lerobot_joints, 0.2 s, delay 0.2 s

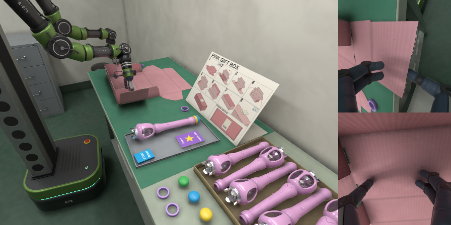R joints -27 18 60 -37 -94 -66, 515 -74 17, 1 0 -100, -9 100 0, 94, tips 0 -55 145, 12 60 146, -12 52 145. L joints 30 13 66 -7 -76 -113, 473 381 2, 5 -54 -84, -8 83 -54, 39, tips 0 29 130, 12 -28 130, -12 -28 131. Torso joints 689. Base. Camera 414 -1163 628, 25 77 -58, 95 -30 0
{"right_j1.pos": -26.7, "right_j2.pos": 18.1, "right_j3.pos": 60.2, "right_j4.pos": -36.7, "right_j5.pos": -94.1, "right_j6.pos": -65.5, "right_grip.pos": 75, "right_thumb_x.pos": 0.0, "right_thumb_y.pos": -54.8, "right_thumb_z.pos": 144.9, "right_index_x.pos": 11.5, "right_index_y.pos": 60.4, "right_index_z.pos": 145.7, "right_middle_x.pos": -11.5, "right_middle_y.pos": 52.3, "right_middle_z.pos": 145.3, "left_j1.pos": 29.7, "left_j2.pos": 12.5, "left_j3.pos": 66.0, "left_j4.pos": -6.7, "left_j5.pos": -75.8, "left_j6.pos": -112.5, "left_grip.pos": 31, "left_thumb_x.pos": 0.0, "left_thumb_y.pos": 28.7, "left_thumb_z.pos": 129.7, "left_index_x.pos": 11.5, "left_index_y.pos": -27.7, "left_index_z.pos": 130.5, "left_middle_x.pos": -11.5, "left_middle_y.pos": -27.6, "left_middle_z.pos": 130.7, "t1.pos": 688.9, "forward.pos": 0.0, "left.pos": 0.0, "turn_left.pos": 0.0}

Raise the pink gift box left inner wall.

{"right_j1.pos": -26.7, "right_j2.pos": 18.4, "right_j3.pos": 57.3, "right_j4.pos": -36.8, "right_j5.pos": -92.2, "right_j6.pos": -64.7, "right_grip.pos": 63, "right_thumb_x.pos": 0.0, "right_thumb_y.pos": -51.2, "right_thumb_z.pos": 145.9, "right_index_x.pos": 11.5, "right_index_y.pos": 57.3, "right_index_z.pos": 146.7, "right_middle_x.pos": -11.5, "right_middle_y.pos": 50.9, "right_middle_z.pos": 146.4, "left_j1.pos": 24.6, "left_j2.pos": 7.7, "left_j3.pos": 79.2, "left_j4.pos": -8.8, "left_j5.pos": -83.6, "left_j6.pos": -108.5, "left_grip.pos": 31, "left_thumb_x.pos": 0.0, "left_thumb_y.pos": 28.6, "left_thumb_z.pos": 129.7, "left_index_x.pos": 11.5, "left_index_y.pos": -27.7, "left_index_z.pos": 130.4, "left_middle_x.pos": -11.5, "left_middle_y.pos": -27.9, "left_middle_z.pos": 130.8, "t1.pos": 687.7, "forward.pos": 0.0, "left.pos": 0.0, "turn_left.pos": 0.0}
